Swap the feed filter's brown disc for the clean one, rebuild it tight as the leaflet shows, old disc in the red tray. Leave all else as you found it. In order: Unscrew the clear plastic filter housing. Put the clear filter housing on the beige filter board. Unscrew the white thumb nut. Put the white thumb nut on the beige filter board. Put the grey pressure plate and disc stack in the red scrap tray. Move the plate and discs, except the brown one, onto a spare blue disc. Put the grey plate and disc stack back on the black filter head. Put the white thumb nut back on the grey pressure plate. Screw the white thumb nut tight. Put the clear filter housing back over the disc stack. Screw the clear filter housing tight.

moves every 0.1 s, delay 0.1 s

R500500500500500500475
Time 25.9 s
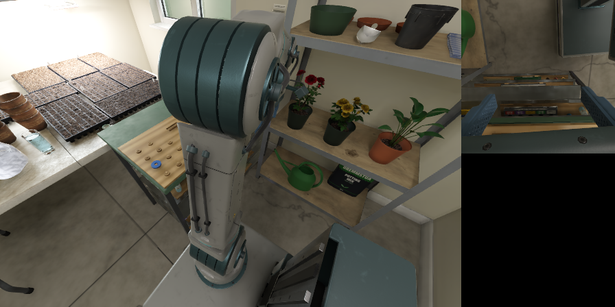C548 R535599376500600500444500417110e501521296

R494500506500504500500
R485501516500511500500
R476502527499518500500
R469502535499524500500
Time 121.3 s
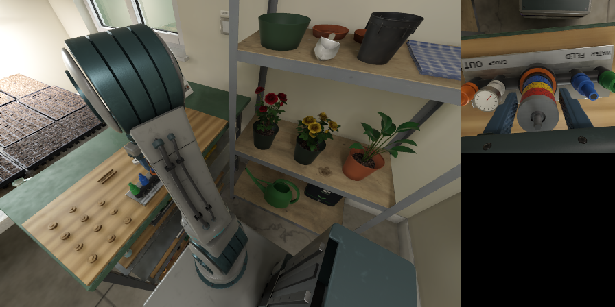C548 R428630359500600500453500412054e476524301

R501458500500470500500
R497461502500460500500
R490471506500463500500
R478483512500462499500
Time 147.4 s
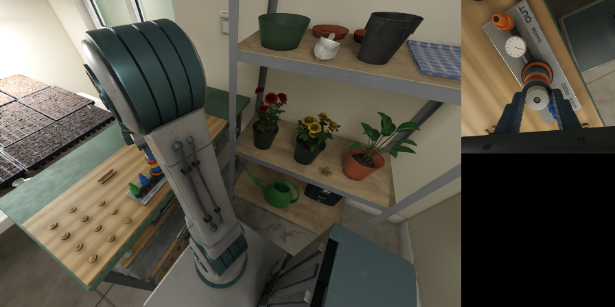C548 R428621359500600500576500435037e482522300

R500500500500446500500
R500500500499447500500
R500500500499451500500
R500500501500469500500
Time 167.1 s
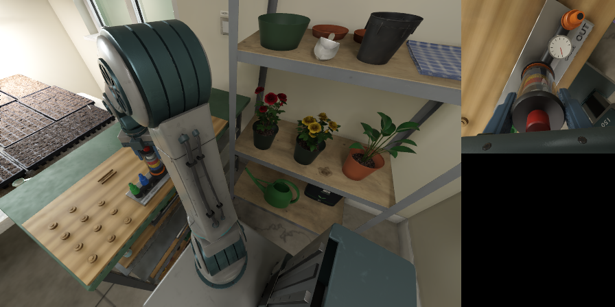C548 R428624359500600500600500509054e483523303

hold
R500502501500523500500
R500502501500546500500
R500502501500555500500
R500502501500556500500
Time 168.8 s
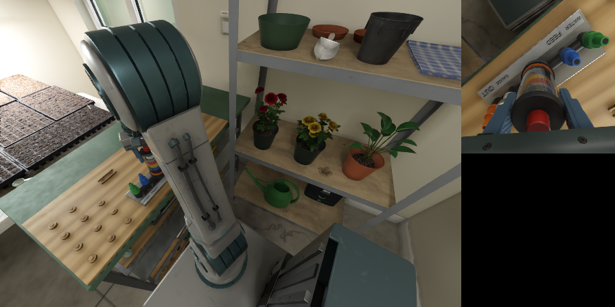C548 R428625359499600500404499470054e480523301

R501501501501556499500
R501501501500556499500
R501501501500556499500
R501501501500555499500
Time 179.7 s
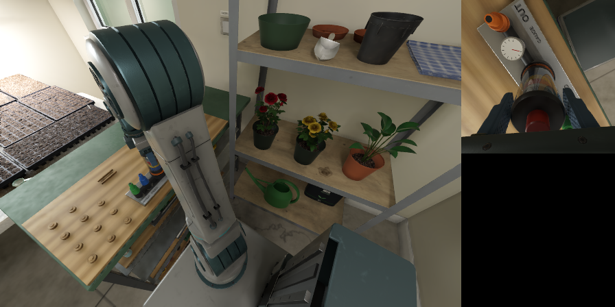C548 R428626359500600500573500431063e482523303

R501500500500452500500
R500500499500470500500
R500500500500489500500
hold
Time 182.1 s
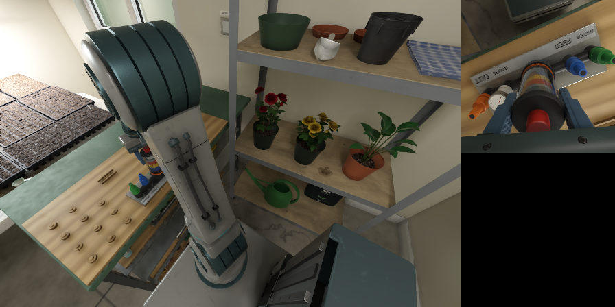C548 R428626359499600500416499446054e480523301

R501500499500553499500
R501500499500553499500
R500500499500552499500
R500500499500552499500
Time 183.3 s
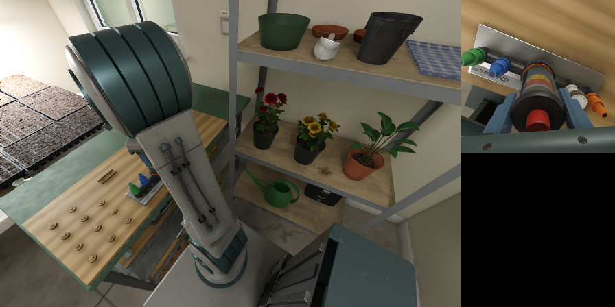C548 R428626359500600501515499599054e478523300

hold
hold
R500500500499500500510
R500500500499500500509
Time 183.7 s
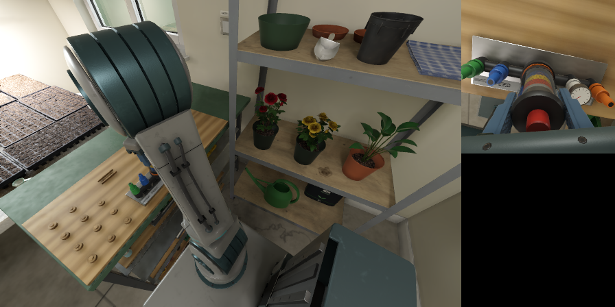C548 R428626359500600501519499598057e478523300

hold
hold
R500500500500488500500
R500500500500467500500
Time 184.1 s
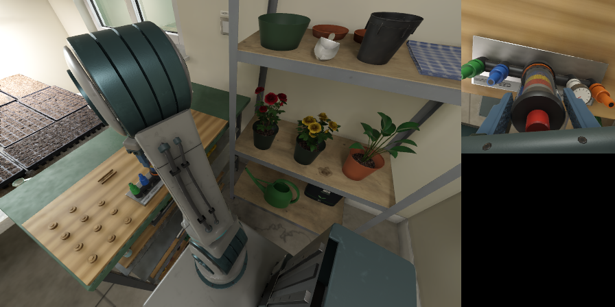C548 R428626359500600500517500599064e478523300

R500500500500453500500
R500499500500449500500
R500499500500448500500
R500500500500448500500
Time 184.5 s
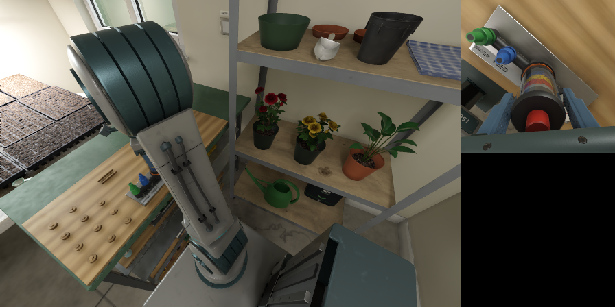C548 R428626359500600500450500587063e478523300

R500500500500448500500
R500500500500448500500
R500500500500448500500
R500500500500448500500
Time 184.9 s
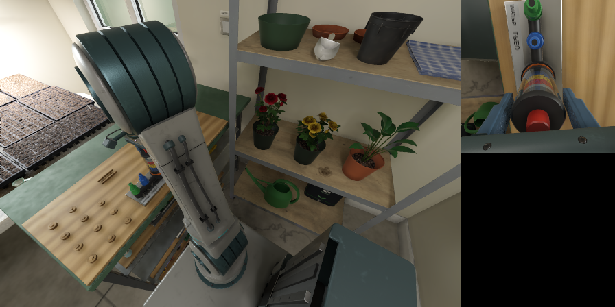C548 R428626359500600500404500526063e479523301

R500500500500448499500
R500500499500448499500
R500500500499448500500
R500500500499448500500
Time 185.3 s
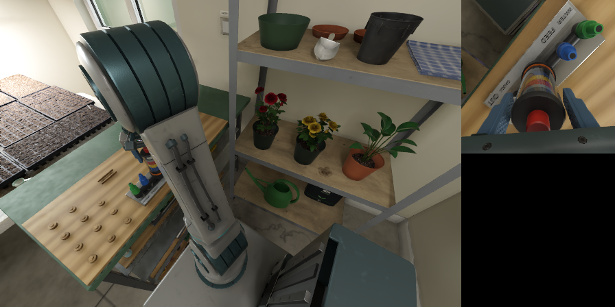C548 R428626359500600500413500450063e480523301

R500500500500448500500
R499500500500448500500
R500500500500448500500
R500500500500448500500
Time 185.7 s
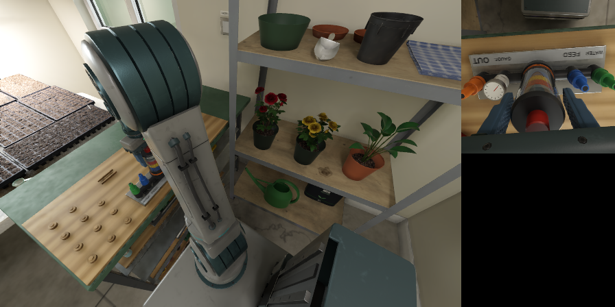C548 R428626359500600500474500404063e480523302

R500500500500448500500
R500500500500448500500
R500500500500448500500
R501500500500448500500
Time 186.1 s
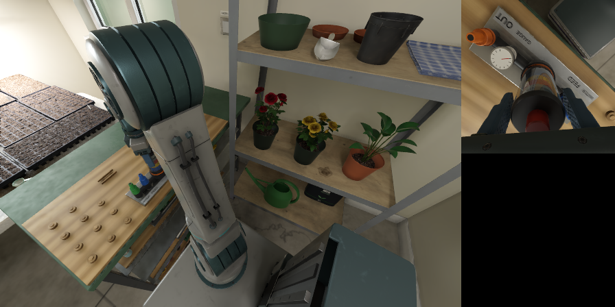C548 R428626359500600500550500413063e481523302

R500500500500448499500
R500500500500448499500
R500500500499460500500
R500500500500481500500
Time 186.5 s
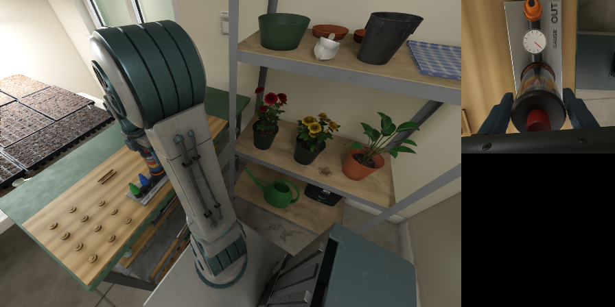C548 R428626359500600500596500472063e482523303

R500500500500495500500
hold
hold
R500500500500500500460
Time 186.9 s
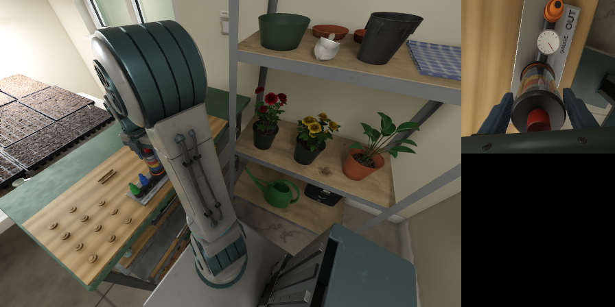C548 R428626359500600500598500481063e481523303

R500500500500500500460
R500500500500500500460
R500500500500500500490
R500500500500512500490
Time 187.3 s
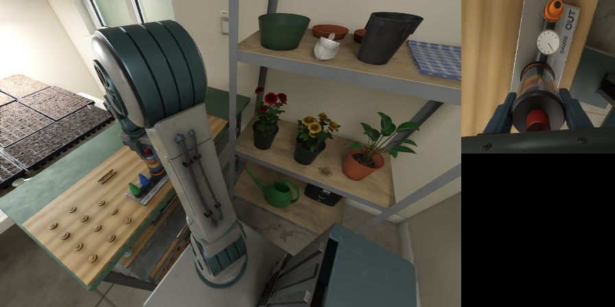C548 R428626359500600500598500481054e481523303

R500500500500533500490
R500500500501547500500
R500500500501552500500
R500500500501552500500
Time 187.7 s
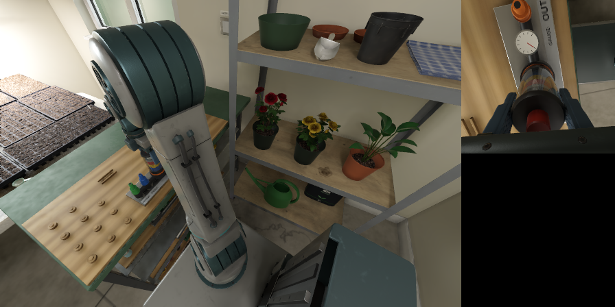C548 R428626359500600499569499428054e481523303

R500500500501552500500
R501500500501552500500
R501500500501552500500
R501500500501552500500
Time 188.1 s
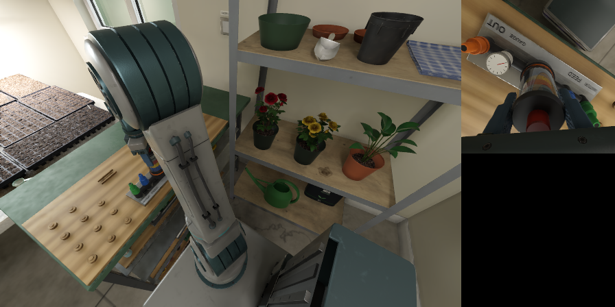C548 R428626359500600499498499400054e480523302

R501500500501552499500
R501500500501552499500
R501500500501552499500
R501500500501552499500
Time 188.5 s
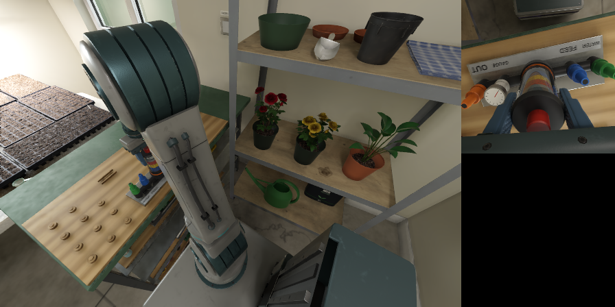C548 R428626359499600499428499431054e480523302

R501500499501552499500
R501500499501552499500
R501500499500552499500
R501500499500552498500
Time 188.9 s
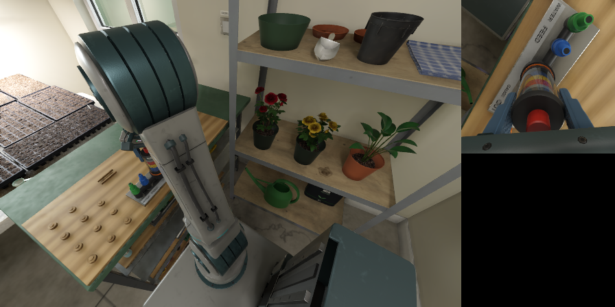C548 R428626359499600500400499502054e479523301

R501500499500552499500
R501500499500552499500
R500500499499552499500
R500500499499552499500
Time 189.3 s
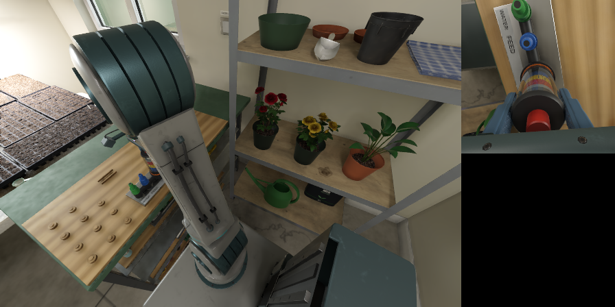C548 R428627359499600501430499572054e478523300

R500500499499552499500
R500500499499552499500
R500500500499552499500
R500500500499541499500
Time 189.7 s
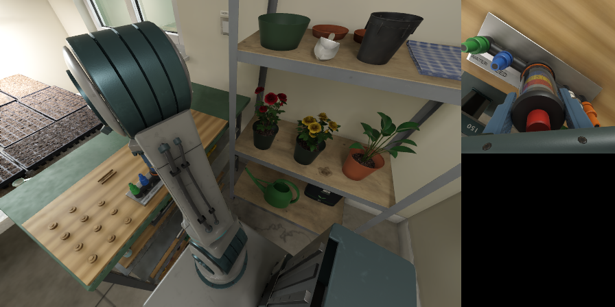C548 R428627359500600501501499600054e477523299

R500500500499520500500
hold
hold
R499500500500504500530
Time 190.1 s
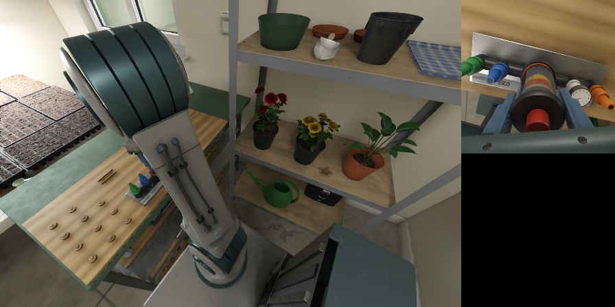C548 R429627359500600500515500599054e477523299

hold
hold
hold
R500498500
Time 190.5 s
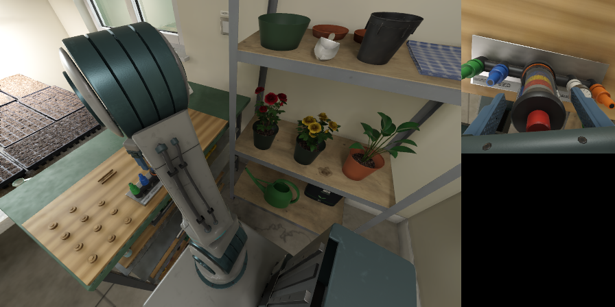C548 R428627359500600500519500598084e477523299

R500488500
R500476500
R501464500
R501456500
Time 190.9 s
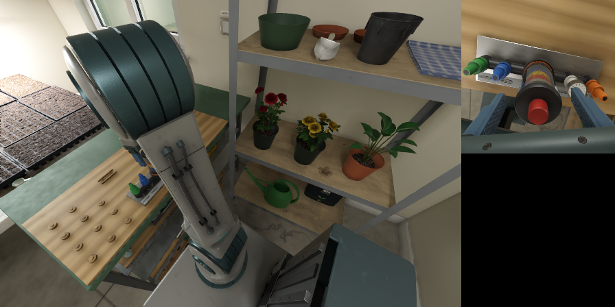C548 R429617359500600500519500598084e481522297

R500454500
R500458500
R500468500
R500477500
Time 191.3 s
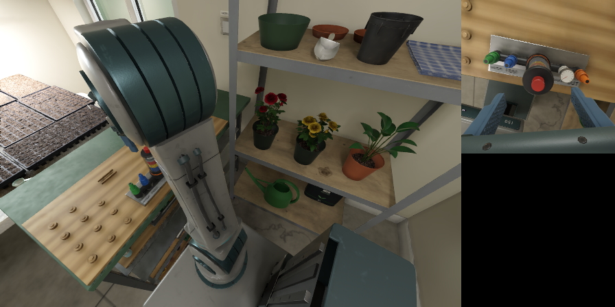C548 R429599359500600500519500598084e486521294

R500488500
hold
hold
hold
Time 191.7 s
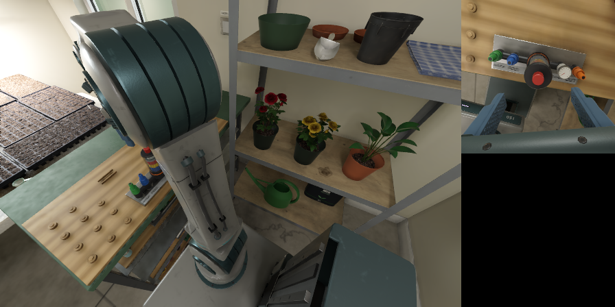C548 R429596359500600500519500598084e486521293

hold
hold
hold
hold
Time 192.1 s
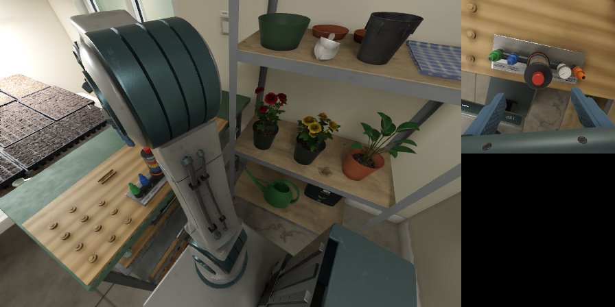C548 R429596359500600500519500598084e486521293

hold
hold
hold
hold
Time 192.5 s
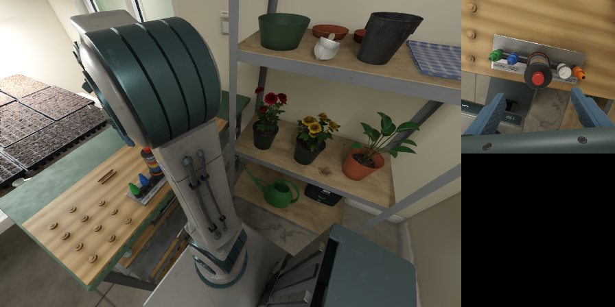C548 R429596359500600500519500598084e486521293

done
